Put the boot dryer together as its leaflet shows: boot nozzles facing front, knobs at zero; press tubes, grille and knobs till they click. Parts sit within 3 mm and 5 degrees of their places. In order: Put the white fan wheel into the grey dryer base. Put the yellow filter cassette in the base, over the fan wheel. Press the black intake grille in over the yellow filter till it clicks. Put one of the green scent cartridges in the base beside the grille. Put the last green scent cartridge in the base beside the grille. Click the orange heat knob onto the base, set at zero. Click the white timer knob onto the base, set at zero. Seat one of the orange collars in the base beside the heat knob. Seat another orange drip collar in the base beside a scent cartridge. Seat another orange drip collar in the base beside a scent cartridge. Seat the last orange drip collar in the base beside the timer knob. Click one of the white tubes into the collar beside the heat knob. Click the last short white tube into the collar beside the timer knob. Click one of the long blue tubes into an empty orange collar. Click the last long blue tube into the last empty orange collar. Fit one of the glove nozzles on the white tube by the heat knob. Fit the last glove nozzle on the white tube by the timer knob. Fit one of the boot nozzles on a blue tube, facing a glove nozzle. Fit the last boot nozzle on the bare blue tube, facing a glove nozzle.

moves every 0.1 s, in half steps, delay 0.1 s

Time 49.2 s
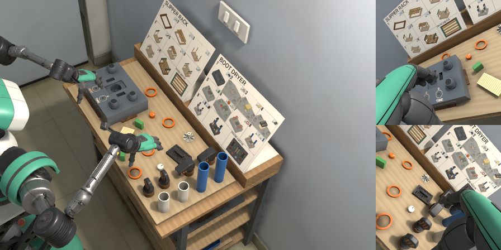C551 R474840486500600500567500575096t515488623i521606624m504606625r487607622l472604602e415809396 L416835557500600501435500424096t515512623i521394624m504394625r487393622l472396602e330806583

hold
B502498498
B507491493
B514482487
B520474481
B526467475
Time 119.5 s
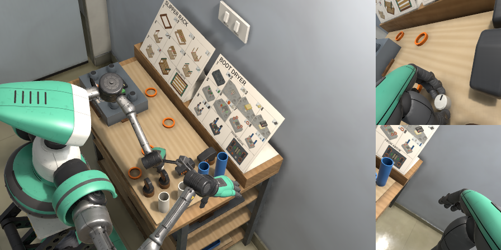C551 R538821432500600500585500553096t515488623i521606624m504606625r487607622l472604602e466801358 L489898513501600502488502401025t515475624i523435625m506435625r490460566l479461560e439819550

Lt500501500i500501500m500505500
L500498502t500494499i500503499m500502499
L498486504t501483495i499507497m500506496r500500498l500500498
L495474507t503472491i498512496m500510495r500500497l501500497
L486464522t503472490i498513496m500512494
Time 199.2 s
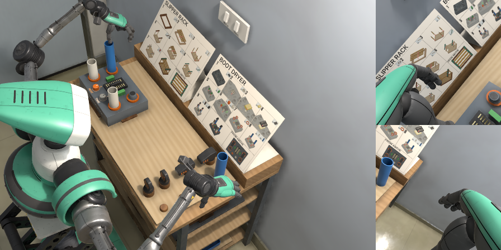C551 R538821432500600499585500553096t515488623i521606624m504606625r487607622l472604602e466801358 L443817616500600498403500478067t515494625i523412626m507412626r490459565l478460559e355813586

L564516408496502498500
L564518408
L566518410496500498500
L568518409
L568520411496500498500
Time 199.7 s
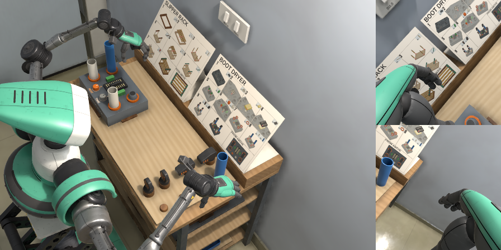C551 R538821432500600499585500553096t515488623i521606624m504606625r487607622l472604602e466801358 L461821592501600495402500478067t515494625i523412626m507412626r490460566l479461560e363813587

L570520411e563498505
L572520413496500498500e569496502
L572518415e574494497
L575518417496500498500e576498493
L575518417e583494486
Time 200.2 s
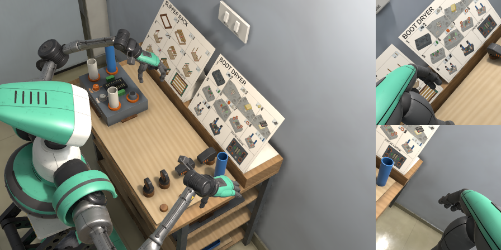C551 R538821432500600500585500553096t515488623i521606624m504606625r487607622l472604602e466802358 L480826568501600492403499478067t515494625i523412626m507412626r490460566l479461560e380813588

L575520419
L577518420498500498500
L579520422496500498500
L582520424
L584518424498500498500e583496456
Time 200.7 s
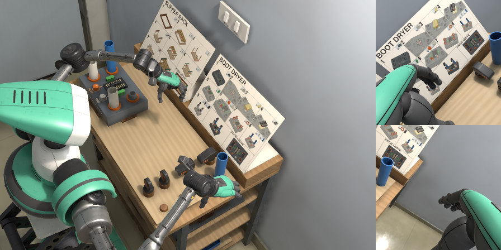C551 R538821432500600499585500553096t515488623i521606624m504606625r487607622l472604602e466801358 L500831547501599489402499478067t515494625i523412626m507412626r490460566l479461560e403812582

L584518424498500496500e581494450
L584518428498500496500e576496445
L584520428e575500437
L584518430498500498500e572500429
L584520428496500497500e569502423
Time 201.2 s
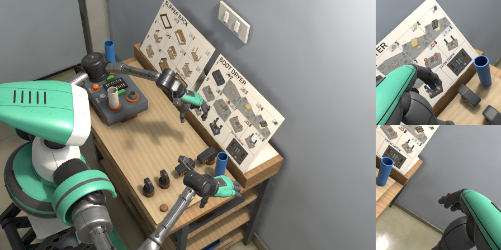C551 R538821432500600499585500553096t515488623i521606624m504606625r487607622l472604602e466801358 L522837527502599488402499478067t515494625i523412626m507412626r490460566l479461560e425811568

L584522430e566502414
L582530430498498498500e559502404
L579538432498498498500e549492402
L564548446498500496500e536490417
L548550464e523502437
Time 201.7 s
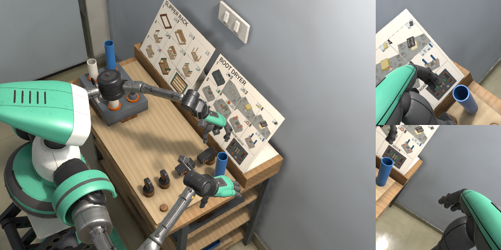C551 R538821432500600499585500553096t515488623i521606624m504606625r487607622l472604602e466801358 L544844507502599485403498478067t515494625i523412626m507412626r490460566l479461560e442811543

L526544483
L509536495
L502520504
hold
hold
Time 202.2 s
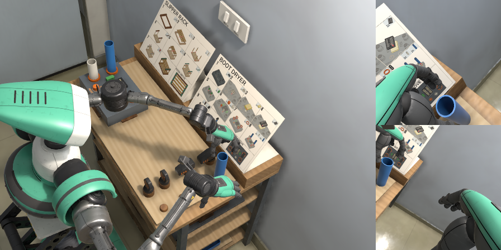C551 R538821432500600500585500553096t515488623i521606624m504606625r487607622l472604602e466801358 L551854502503599484402500478067t515494625i523412626m507412626r490460566l479461560e445813534

hold
L500510500t500496500i500504500m500505500
L500522502500498500500
L500528502m500505500
L498526502t500497500i500504500m500506500
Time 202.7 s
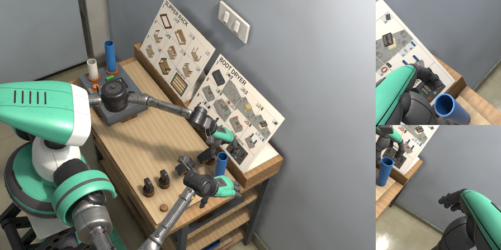C551 R538821432500600500585500553096t515488623i521606624m504606625r487607622l472604602e466801358 L551858502504599484403500477060t515491625i523416626m507416626r490460566l479461560e445814534

L498524500t500497500i500504500m500506500
L500522500t500497500i500504500m500506500
L500518500t500497500i500505500m500506500
L500514500t500496500i500505500m500506500
L500510500i500505500m500506500
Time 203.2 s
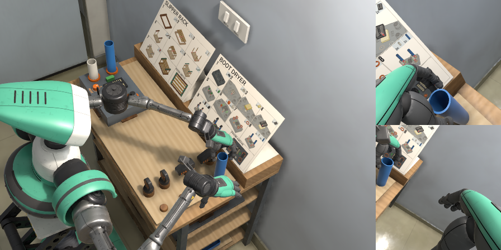C551 R538821432500600500585500553096t515488623i521606624m504606625r487607622l472604602e466801358 L551864502504599484403500477049t515487625i523422626m507425626r490460566l479461560e445818535

L500506500t500496500i500506500m500506500
Lt500495500i500506500m500506500
Li500506500m500503500
Lt499500500i500506500m500501499
Li500506500
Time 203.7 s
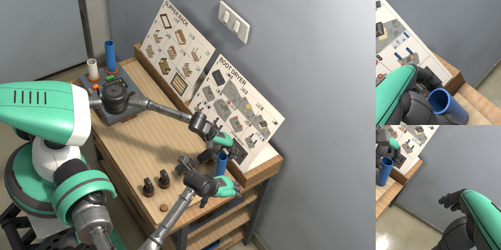C551 R538821432500600500585500553096t515488623i521606624m504606625r487607622l472604602e466801358 L551865502504599484403500477039t516484625i523430626m507430626r490460566l479461560e445818535

L498494500t500486497i500506498m499508497r500500499l500500499
L498486500t502471493i499510496m499514495r500500497l500500497
L500476500t503469492i499511496m499514495l501500497
L500466500t503473494i498511497r500500497
L500456498i498512497r500500497l501499497
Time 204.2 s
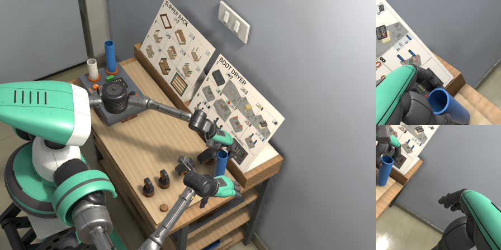C551 R539821432500600500585500553096t515488623i521606624m504606625r487607622l472604602e466801358 L551861503504599484403500477035t515482624i524432625m506432625r490460563l479461557e445817535

L498450500t503473493i498513497m500514495r500500497
L495444505t503472493m500515495r500500497
L487436512t503471493r500500497l500500498e490464517
L467436530500498500500t503471492i498514496l500500498
L448438551500496500500t503468491m499516494r500499498l500500498
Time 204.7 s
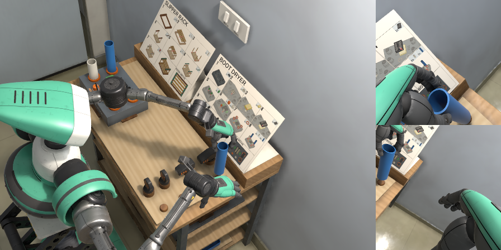C551 R539821432500600500585500553096t515488623i521606624m504606625r487607622l472604602e466801358 L549847504504599484403500477035t515482624i524432626m506432626r491460559l479460554e444811536

L433450566t503467490i497516495m499517493r499499498l500499498
L424464575498496500500t503465489i497517495m499518493
L421476578r499499499e435492594
L419484578500496502500l500499499e430492585
L419490578r500498499e423494578
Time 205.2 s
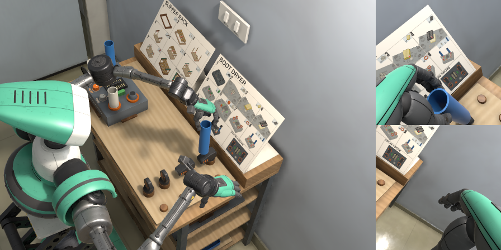C551 R539821432500600500585500553096t515488623i521606624m504606625r487607622l472604602e466801358 L531837522506599484404501473035t516482624i523432626m505432626r490459557l479459551e431806560

L419492580500498502500
L419492580498496502500
L419492580498496502500
L419494580500496502500
L419494580e412506541
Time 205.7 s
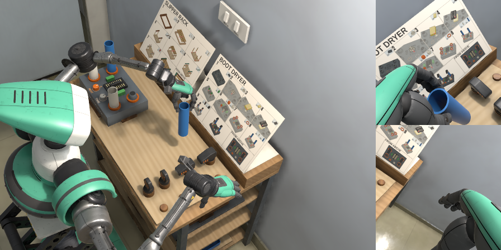C551 R538821432500600500585500553096t515488623i521606624m504606625r487607622l472604602e466801358 L510835543506599484405501470035t516481624i523432626m505432626r490458556l478458551e410807578

L419494580500496502500e408506535
L419492580e409504527
L421494580500496502500
L421490580500496502500
L419494580498496502500
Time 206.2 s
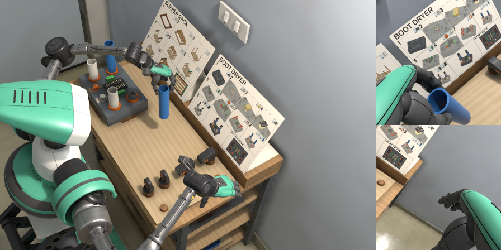C551 R538821432500600500585500553096t515488623i521606624m504606625r487607622l472604602e466801358 L489833564506599485406501466035t516481624i523432626m505432626r490458556l478458551e386809587

L419492580
L421492580500496502500
L421492578
L421496578500496502500
L422498576500496500500
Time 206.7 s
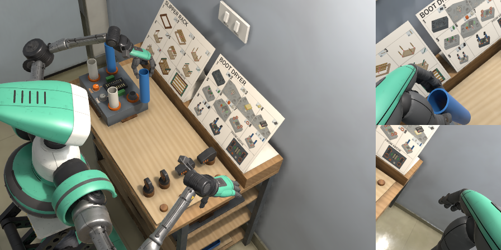C551 R538821432500600500585500553096t515488623i521606624m504606625r487607622l472604602e466801358 L467831585506599484407500464035t516481624i523432626m505432626r490458556l478458551e364812587

L433508566500496500500
L448518553t502465489i498518494m500518492
L470526532
L488528514
L496518502
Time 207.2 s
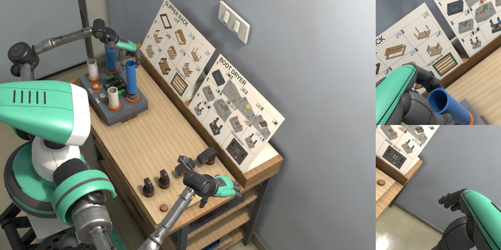C551 R538821432500600500585500553096t515488623i521606624m504606625r487607622l472604602e466801358 L454836599507598484408500462035t515482624i523432625m505432625r490458556l478458551e349815584

hold
hold
hold
L504500500504500502500
L506504499506500503500
L506508497504500503500
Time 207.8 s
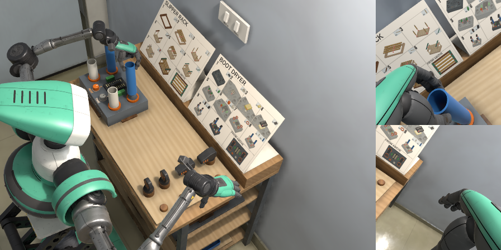C551 R538821432500600500585500553096t515488623i521606624m504606625r487607622l472604602e466801358 L454837599506599485408500462035t515482624i523432625m505432625r490458556l478458551e349815584

L502512498
L500516500
L498520500
L498524500
L500526500
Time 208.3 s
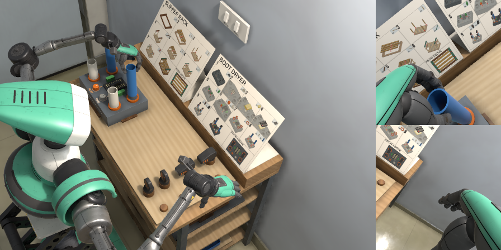C551 R538821432500600500585500553096t515488623i521606624m504606625r487607622l472604602e466801358 L454841599504599487408499462035t515482624i523432625m505432625r490458556l478458551e349815584

L500524500
L500518500
L498514500
L500516500
L500522500
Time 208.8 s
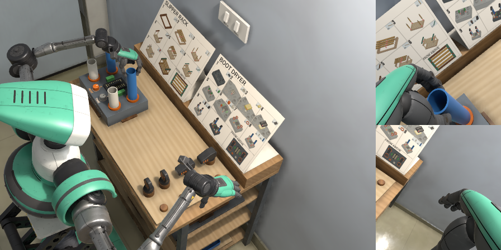C551 R538821432500600500585500553096t515488623i521606624m504606625r487607622l472604602e466801358 L454846599505599487408500462034t515482624i523432625m505432625r490458556l478458551e348816583

L500526500
L498526502
hold
L498512500
L500502498500500502500
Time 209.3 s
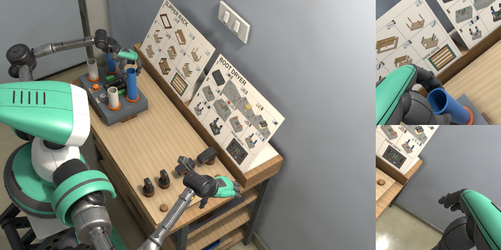C551 R538821431500600500585500553096t515488623i521606624m504606625r487607622l472604602e466801358 L454847599506599488408500461034t515482624i523433625m505433625r490458556l478458551e347816583

L500496500
L500492500
hold
hold
L498496498t502473493i499512496m500513495
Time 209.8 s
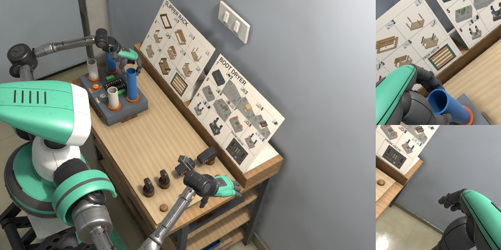C551 R538821432500600499585500553096t515488623i521606624m504606625r487607622l472604602e466801358 L454846599504599488408499461035t515482624i523432625m505432625r490458556l478458551e348816584

L500500498t501490499i500504499m500505499
Lt500501500i500499500m500499500
Lt500501500
Lt500501500i499498500m500498500
L500496500t500502500i500498500m500498500
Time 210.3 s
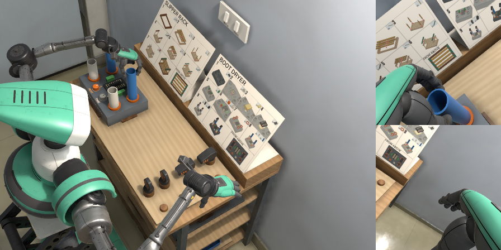C551 R538821432500600500585500553096t515488623i521606624m504606625r487607622l472604602e466801358 L454846599505599488408500461039t515484625i524430625m505430625r490458556l478458551e348816583

L498484500t500504500i500494500m500494500r500501501l500501501
L498470500t500506499i500491500m501490499r500503503
L500452498t500502500i500492500m501492500r500502506l500501504
L503438490t500499500l500501504
L505436461500498502500l501501506e515484506
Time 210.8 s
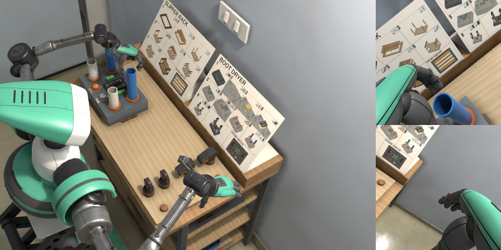C551 R538821432500600500585500553096t515488623i521606624m504606625r487607622l472604602e466801358 L454839598505599488408500461053t515489624i523421625m506421625r490460560l478460553e349816584

L510448430502496502500r500500502e517484506
L513474408504496502500r500500502l501501504e517488506
L516502395502496502500r500500502l500500502e519492508
L517518393502496502500r500500502
L517528393502496502500r500500502
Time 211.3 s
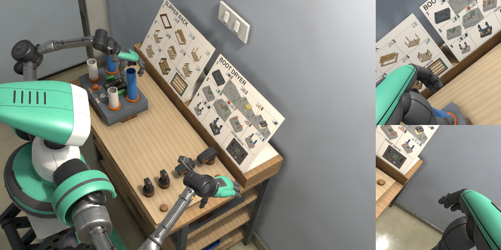C551 R538821432500600500585500553096t515488623i521606624m504606625r487607622l472604602e466801358 L457831577504599490409500458052t515487624i523420625m506420625r490460564l479461559e353812585

L518532395502496502500
L520534395502496502500
L526534396502496502500
L530534398502496502500
L534536399502496502500e605488500
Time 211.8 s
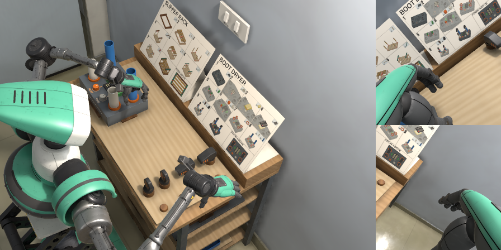C551 R538821432500600499585500553096t515488623i521606624m504606625r487607622l472604602e466801358 L463840550503600494411500454052t515487624i523420625m506420625r490460566l478461559e367811588

L539536401502496502500e614484490
L543534404504496502500
L547532406504496502500
L551534407502496502500
L554536409502494502500e618496444
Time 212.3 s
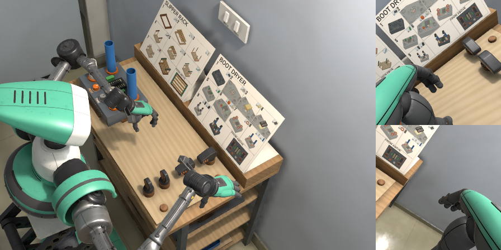C551 R538821432500600499585500553096t515488623i521606624m504606625r487607622l472604602e466801358 L474849524502600497413500451052t515487624i523420625m506420625r490460566l478461559e398808584

L556536411e609498435
L556536411504496500500e600504430
L554544415502496500500e590514425
L549550424502496500500e576518425
L539556441502496500500
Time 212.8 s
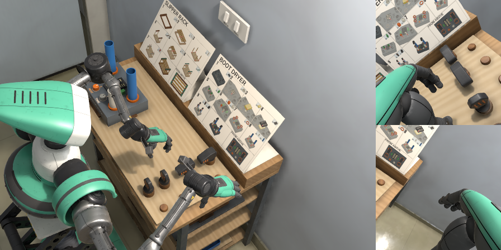C551 R539821432500600499585500553096t515488623i521606624m504606625r487607622l472604602e466801358 L489860501500600500415500447052t515487624i523420625m506420625r490460566l478461559e426809566

L527558458
L514548478500498500500
L503536494
L500520498
L500506500
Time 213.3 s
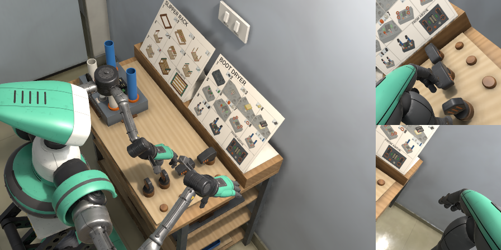C551 R538821432500600499585500553096t515488623i521606624m504606625r487607622l472604602e466801358 L494872494500600501416501445052t515487624i523420625m506420625r490460566l478461559e435815556

hold
hold
L498508502t500495500i500505500m500505500
L498516502500502500500
L498520502t500495500i500505500m500505500
L498520502t500496500i500505500m501505500
